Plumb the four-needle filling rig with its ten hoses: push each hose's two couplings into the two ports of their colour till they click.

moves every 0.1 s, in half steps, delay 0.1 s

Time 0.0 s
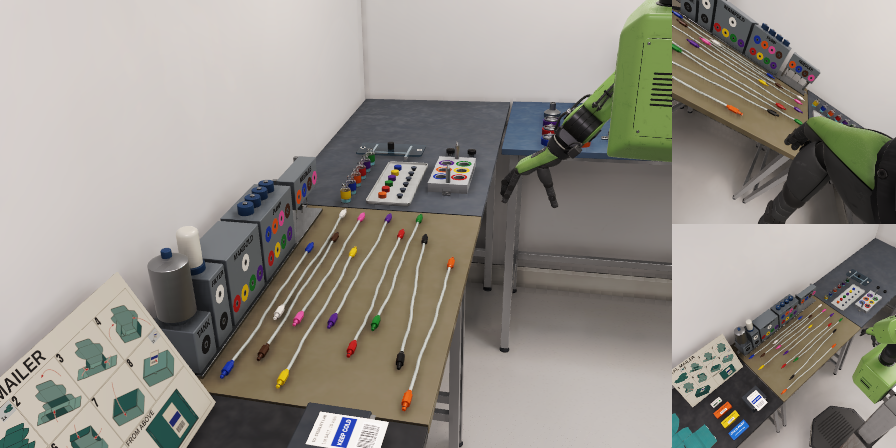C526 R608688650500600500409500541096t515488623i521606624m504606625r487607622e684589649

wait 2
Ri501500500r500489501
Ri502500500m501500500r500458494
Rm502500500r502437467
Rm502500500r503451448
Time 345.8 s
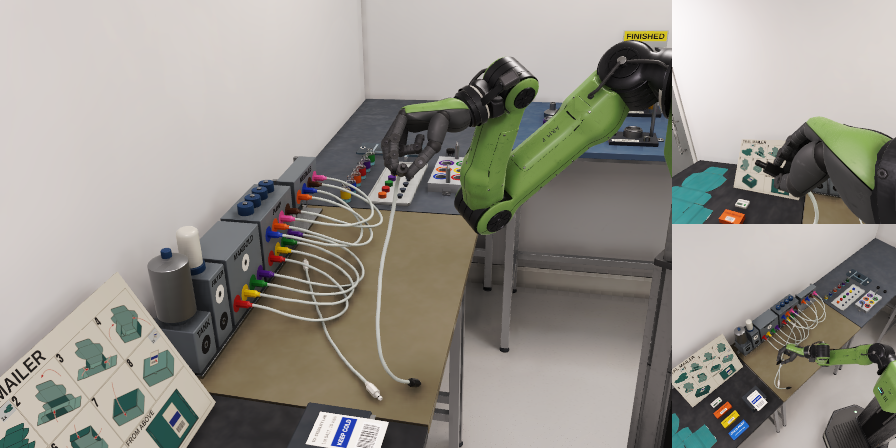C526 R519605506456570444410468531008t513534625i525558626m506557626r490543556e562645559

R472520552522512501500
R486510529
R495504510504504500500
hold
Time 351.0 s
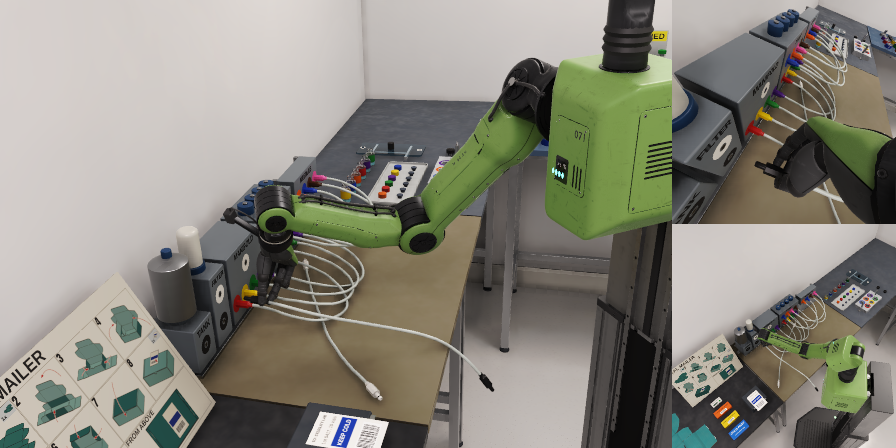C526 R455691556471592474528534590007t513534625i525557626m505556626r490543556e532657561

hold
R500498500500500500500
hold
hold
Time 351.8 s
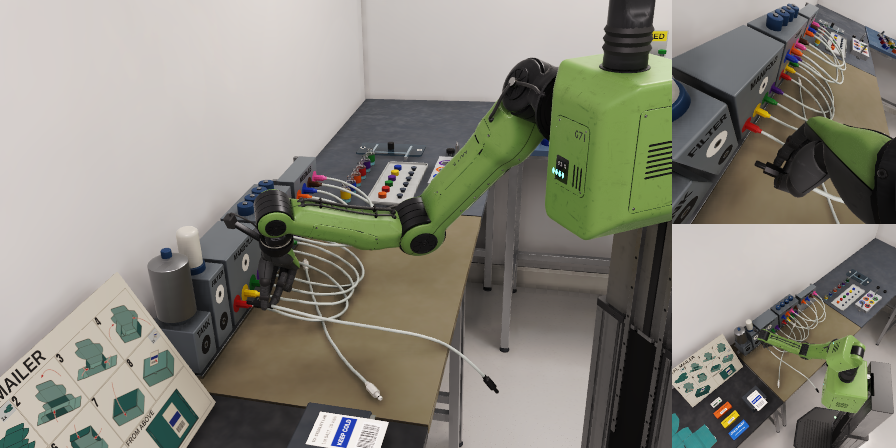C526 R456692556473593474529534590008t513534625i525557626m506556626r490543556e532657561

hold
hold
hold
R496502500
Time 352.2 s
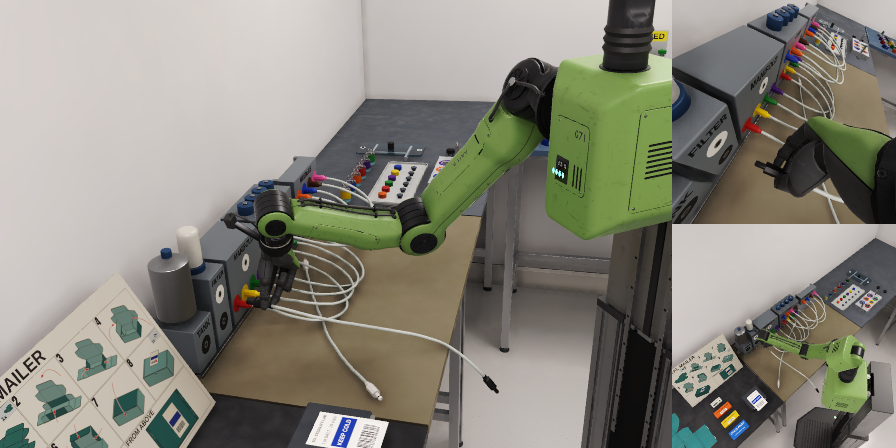C526 R456692556472593474529534590008t513534625i525557626m506556626r490543556e532657561

R482520503498504496500
R466540506497506492500
R455552509495508492500
R455552509495508492500t504523492i497488496m499489495
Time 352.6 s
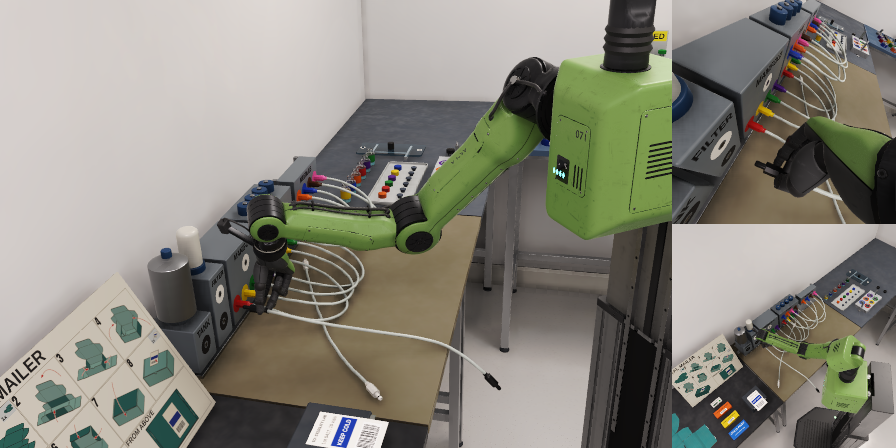C526 R452696557475593473532534588008t513534625i525557626m506556626r490543556e528655559

R459536511494504496500t504525490i497487495m499488494
R465516512t505528489i497486494m499487493
R473504510498500502500
R480500507t504524491i497488495m500488494
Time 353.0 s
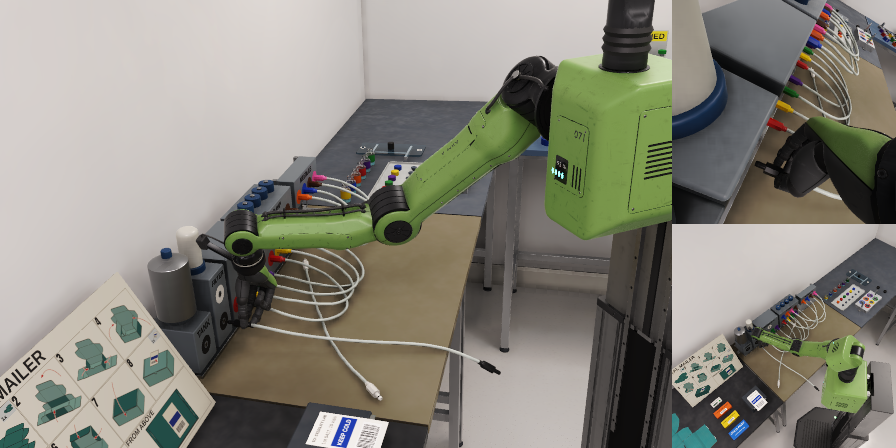C526 R443704559478593471536536586007t513534625i525557626m506556626r490543556e519647555

R488498505t504520493i497490496m500490495
R496498502500500500500
Rt505523492i497488496m499489495
Rt505525490i497487495m499488494
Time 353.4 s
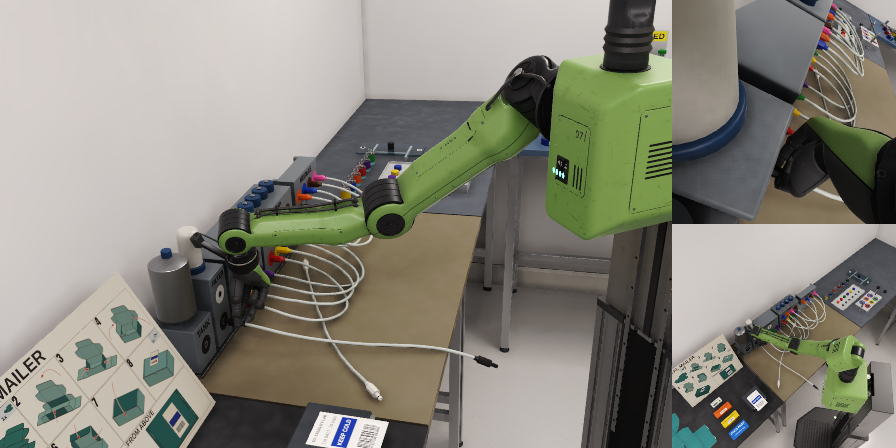C526 R441704560477593470536537586008t512534625i524557626m506556626r490543556e517644554

Rt505528489i497486494m499487493
R494498500500502504500
R488496501501506512500
R486494501501506514500
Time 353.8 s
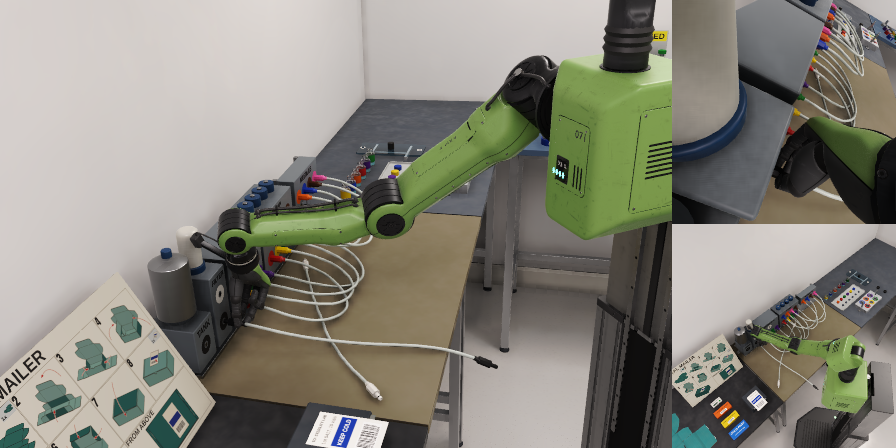C526 R441704560476592470536537585007t512534625i523557626m506556626r490543556e517644554

hold
R492496501
R492496499500500504500
hold
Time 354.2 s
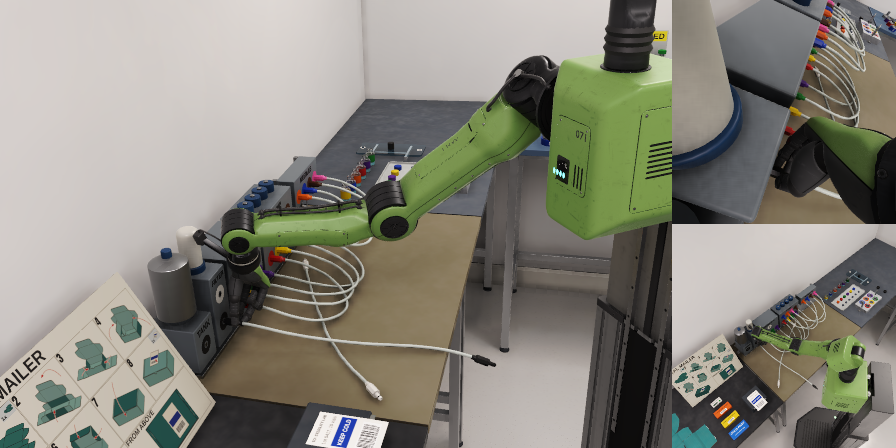C526 R439704560471591471536539585007t512534624i523557626m506556625r490543556e518646555

hold
R482494501
R472492502498500506500t508540480i496479491m499481490
R466488502497500508500t512551466i495472485m498474484
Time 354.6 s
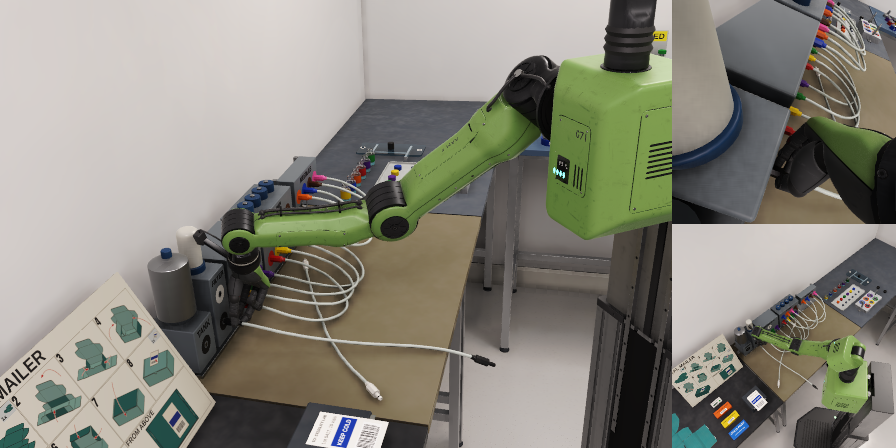C526 R439704560470591471536539585007t511535624i523558626m506556625r490543556e518646555

R460488501497498510500t513551465i492472485m498473483
Rm498471482
R468490496i492472485
Rt514549466i492471485m498470481
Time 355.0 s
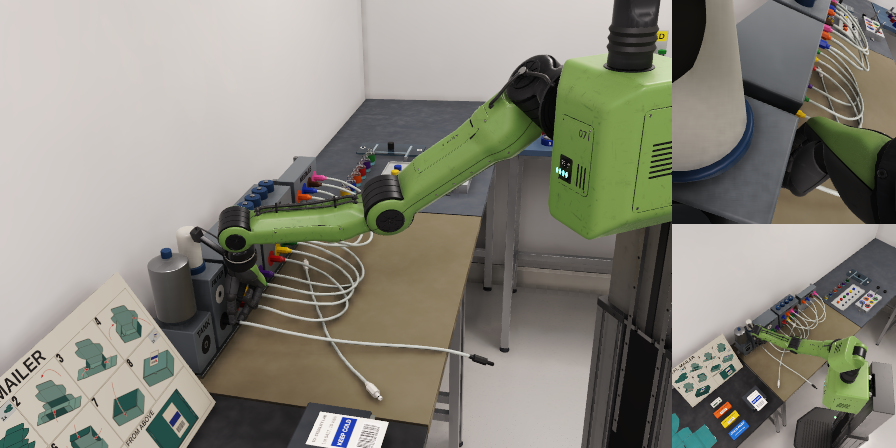C526 R437703560469590470536541584004t509538623i525557626m505558627r490543556e516643554

hold
hold
hold
R478494499500498506500t514547469i492472486m499471482
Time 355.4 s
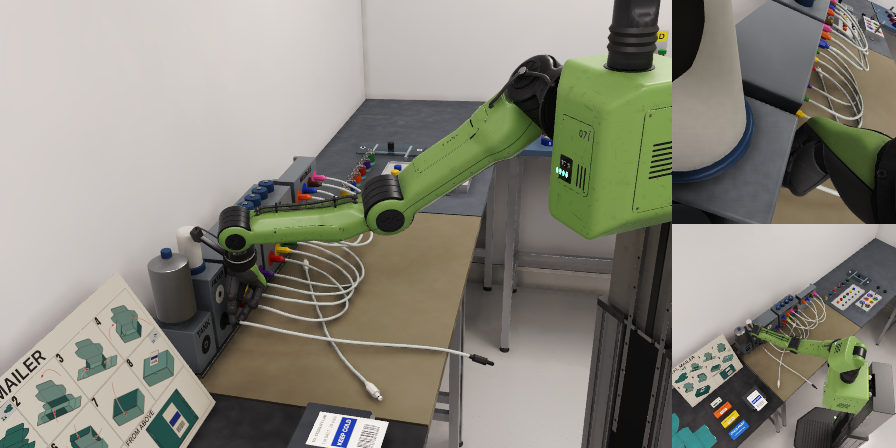C526 R437703560469590470536541584004t509538623i525557626m505558627r490543556e516643554

R486498499500498502500t510531484i495484492m500483489r500499503
R494502500500498500500t507504498i498500498m501500497r500499506
R500502500502498500500t505489501i500509499m500509499r500498509
R498502502500498500500t505488501i500510500m498510499r500498507
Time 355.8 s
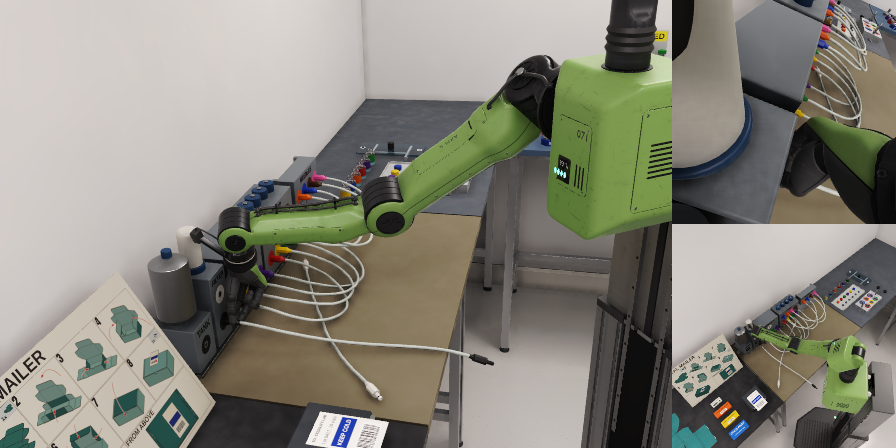C526 R438703560470591471537540584007t511537623i524559625m508559626r490542559e516644554

Rt503487501i499509500m499508500r500499504
R502500500t501495500i499503500m499503500
R504494500500500500500t499500500m500499500
R508478507502500500500
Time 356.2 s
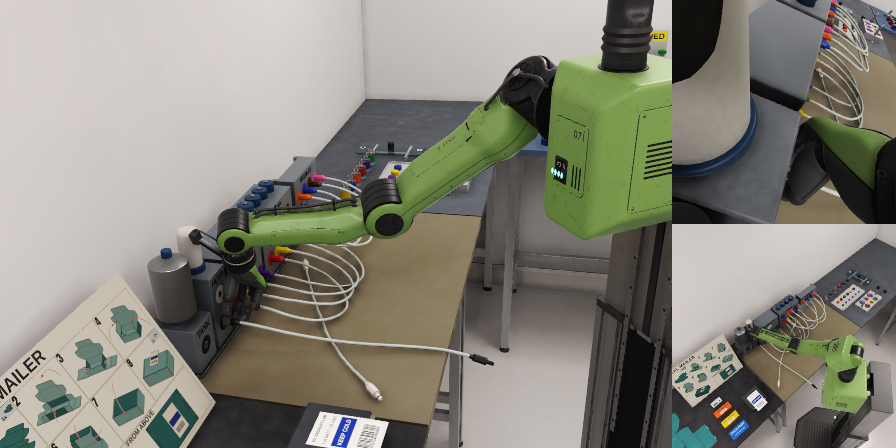C526 R437704560470591471536539585029t516524624i524569625m506569625r490540566e517644555

R515460515506500498500i500499500
R535448522510498499500
R552446530514494499500
R569468553520482499500
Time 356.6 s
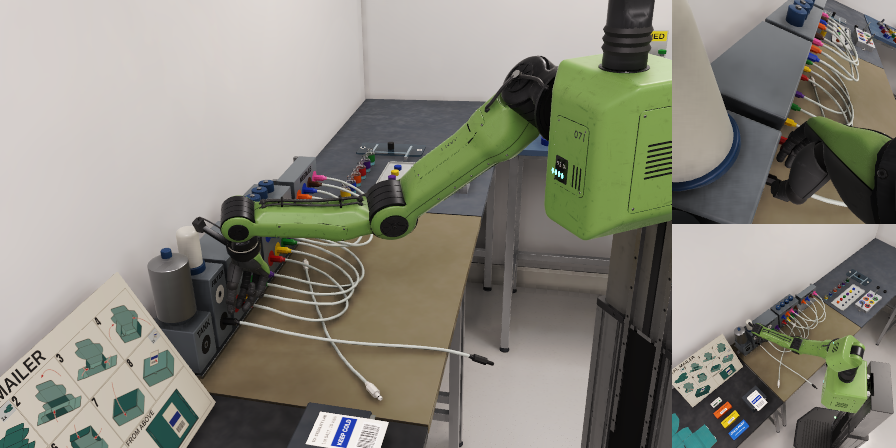C526 R441696564470592474536536586026t515526624i524567625m506567625r490540566e520647559

R575492579526470500500
R576506585530460498500
R573504579532454496500
R570498563530454494500
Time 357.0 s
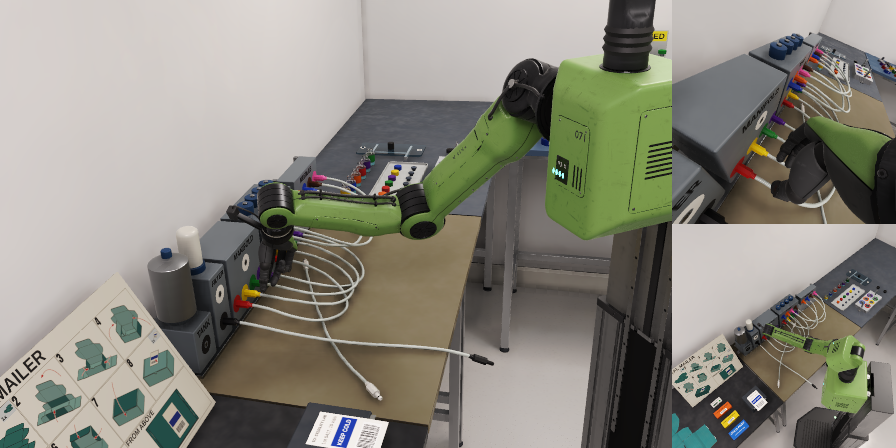C526 R456693578474596486518519596026t515526624i524567625m506567625r490540566e536656574

R567492547531454492500
R564490532529452490500
R563490522527452488500
R559492510525452488500
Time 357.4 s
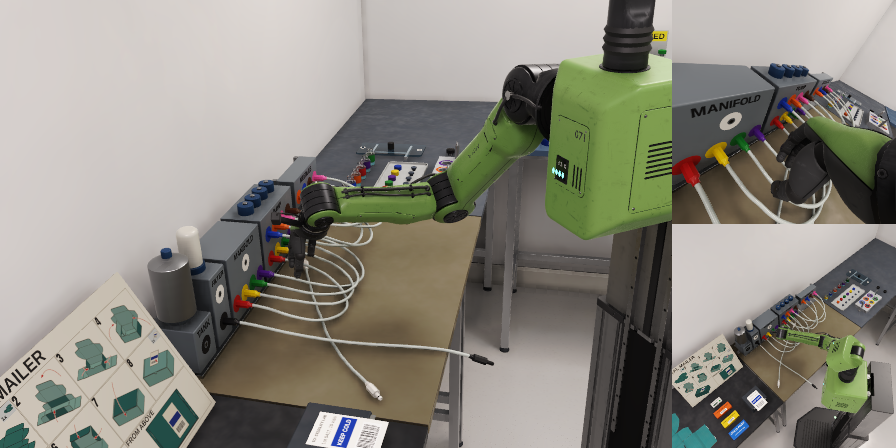C526 R471692590482598500484497599026t515526624i524567625m506567625r490540566e553655592

R556494502523452486500
R555498494521450483500
R551502487519450481500
R551506483517450481500
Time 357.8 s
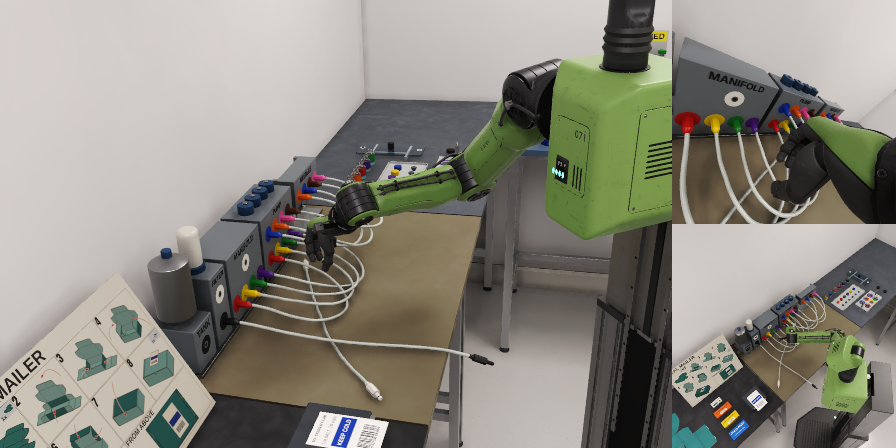C526 R483690591490599512449485584026t515526624i524567625m506567625r490540566e565649604

R551508481515452481500
R550512477515450481500
R550514475513450479500
R550518475511450479500
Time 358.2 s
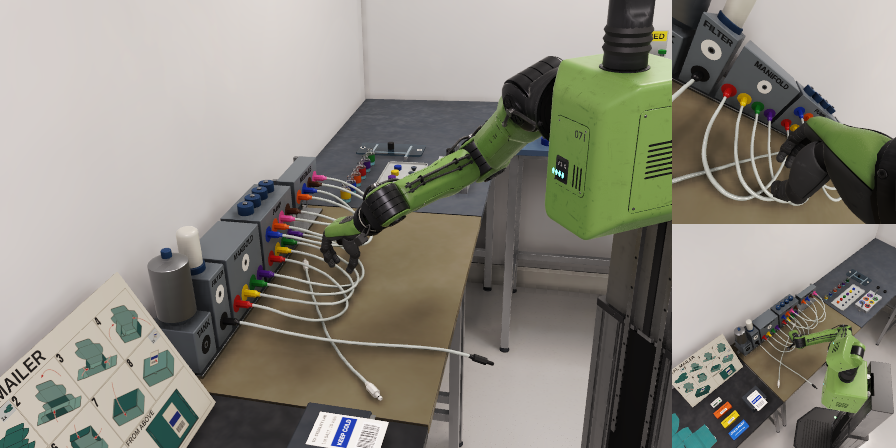C526 R495691588497598522420485558026t515526624i524567625m506567625r490540566e573642612

R550520473511450481500
R552524473509448481500
R552526473509448481500
R554526474507448480500
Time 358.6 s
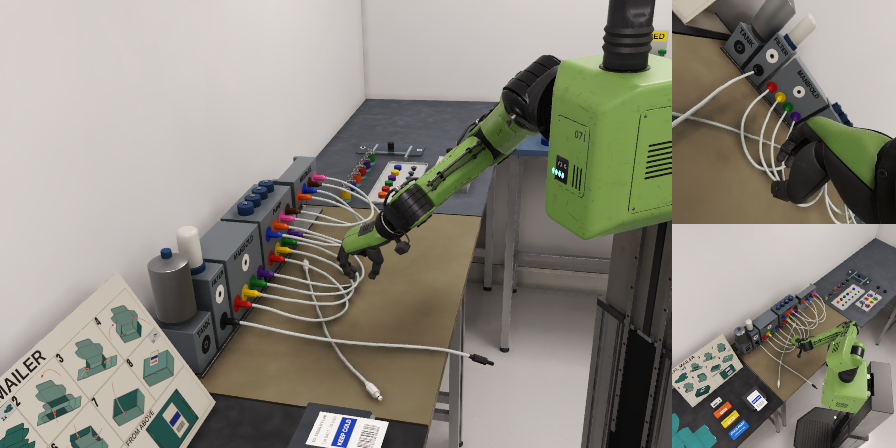C526 R505695583502595531403494522026t515526624i524567625m506567625r490540566e578635617

R554526474507448480500
R556526474505448482500
R560524472505448482500
R564520472503448484500
